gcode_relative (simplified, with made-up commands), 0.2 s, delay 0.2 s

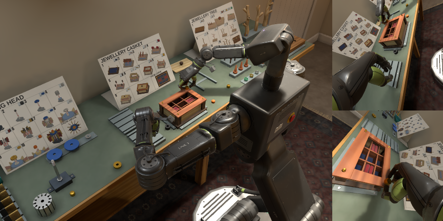R 537 -96 81, 7 1 -100, 29 96 3, 13, tips 18 27 106, 18 67 108, 7 43 74, -10 39 65, -22 40 58. L 371 278 125, -1 -1 -100, -64 77 0, 13, tips 15 -33 124, 23 -61 125, 6 -61 126, -9 -40 66, -21 -39 59. Base. Camera -391 886 1125, 56 -50 -67, -67 -74 -1

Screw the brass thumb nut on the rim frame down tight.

T1 G91 G1 X-0.9 Y0.9 Z-0.1 A-1.6 B0.1 C23.1 S13.3
T1 M100 (ring) 0.0 -0.1 1.4
T1 M100 (little) 0.3 -0.9 1.4
T2 G91 G1 X0.3 Y0.1 Z-0.2
